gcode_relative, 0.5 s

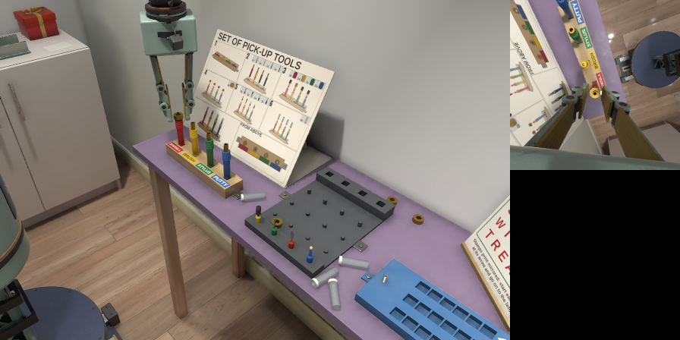R 558 -132 131, 0 0 -100, -89 46 0, 32. Camera 74 -961 637, 54 59 -59, 74 -67 1

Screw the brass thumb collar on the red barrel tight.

G91 G1 X0.2 Y-0.1 Z0.2 A0.0 B-0.1 C43.9 S31.8
